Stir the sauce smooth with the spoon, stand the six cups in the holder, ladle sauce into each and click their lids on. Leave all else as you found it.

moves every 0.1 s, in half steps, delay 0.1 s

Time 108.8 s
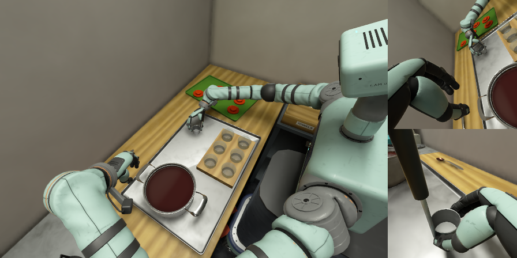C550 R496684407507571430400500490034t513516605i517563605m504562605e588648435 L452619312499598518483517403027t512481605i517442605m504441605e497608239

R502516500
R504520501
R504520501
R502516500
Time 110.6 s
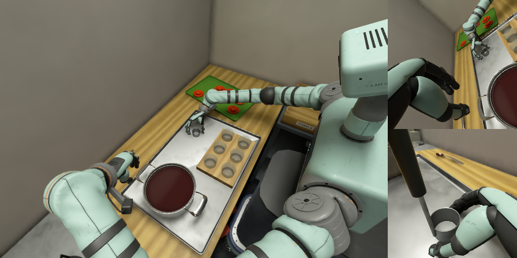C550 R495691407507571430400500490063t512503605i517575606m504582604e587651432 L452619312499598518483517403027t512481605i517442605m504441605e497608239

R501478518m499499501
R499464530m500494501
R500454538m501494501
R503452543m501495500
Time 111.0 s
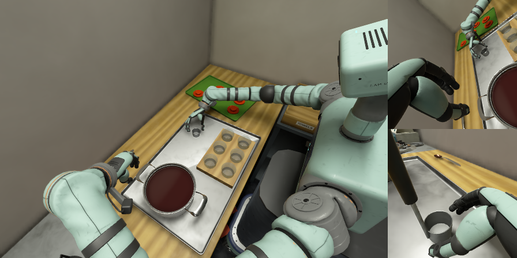C550 R495686413507571430400500490062t512503605i517575606m503580605e587647434 L452619312499598518483517403027t512481605i517442605m504441605e497608239

R507450542
R521442542
R535432544
R547424544e538462541
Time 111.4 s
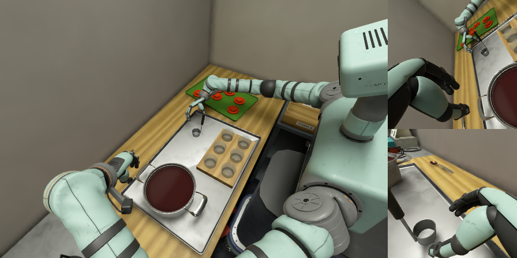C550 R498674422507571430400500490060t512503605i517575606m503576605e590641440 L452619312499598518483517403027t512481605i517442605m504441605e497608239

R556420544
R556424542
R548432539
R536450528
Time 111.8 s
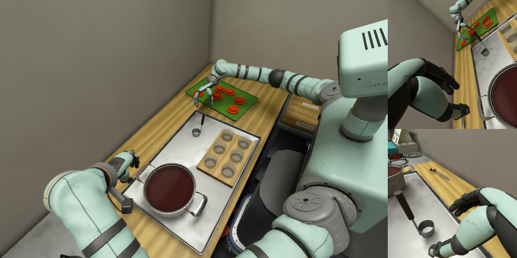C550 R509658432506571430400500491060t512503605i517575606m503576605e601632448 L452619312499598518483517403027t512481605i517442605m504441605e497608239

R522468516
R511484506
hold
hold
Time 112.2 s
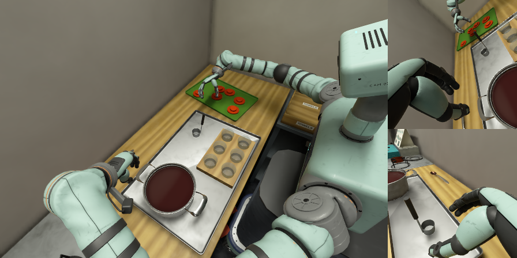C550 R513652435507571430400500490060t512503605i517575606m503576605e603630449 L452619312499598518483517403027t512481605i517442605m504441605e497608239

hold
hold
hold
R502498498
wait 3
R500496498500502498500
R495494493502506498500e498490502
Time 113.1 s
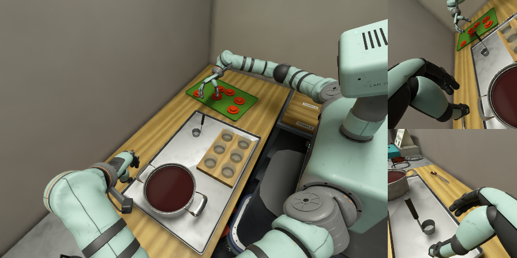C550 R512652435507571430400501491060t512503605i517575606m503576605e603630449 L452619312499598518483517403027t512481605i517442605m504441605e497608239

R488490488504512499500e503480505
R483486483504520499500e507472509
R481486479504526501500e508466512
R482488475502528502500e516460511
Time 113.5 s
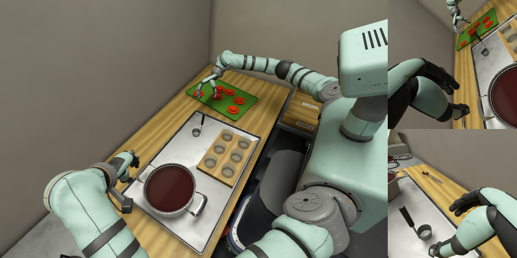C550 R508651431498573431400502505060t512503605i517575606m503576605e605624451 L452619312499598518483517403027t512481605i517442605m504441605e497608239

R486490473499532506500e520452512
R497492471496534510500e531450511
R507492469490534512500e533450510
R521490469483532517500e537450508
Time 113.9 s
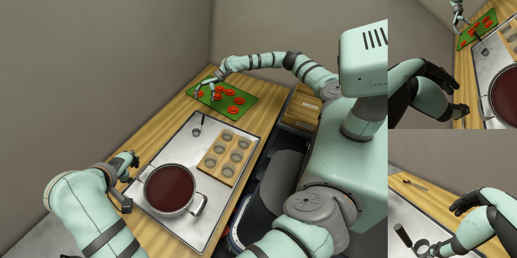C550 R506649425477570432404497529060t512503605i517575606m503576605e612613454 L452619312499598518483517403027t512481605i517442605m504441605e497608239

R535488471474530520500e542452505
R545482471468528521500
R555476473462526520500
R561472474458522519500e545476497
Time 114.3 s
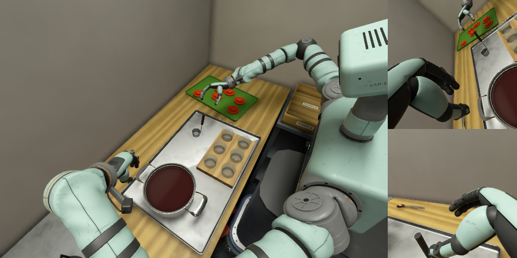C550 R515645419452548427414492551060t512503605i517575606m503576605e622601454 L452619312499598518483517403027t512481605i517442605m504441605e497608239

R561468476456518519500e541482497
R558466479459516517500e537482496 Le497502504
R551468486463512516500e531488495
R538472492471510513500e521490495
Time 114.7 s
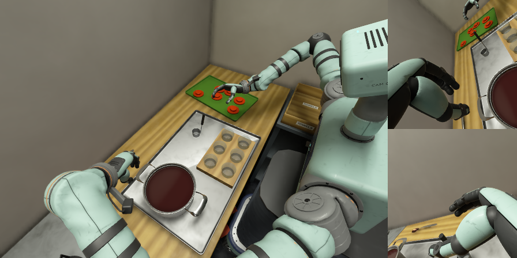C550 R526638415438517424422498563060t512503605i517575606m503576605e632596453 L452619312499598518483517403027t512481605i517442605m504441605e497608239

R525480494481506507500e509492495
R513490496491502503500
R504496499498500502500
hold
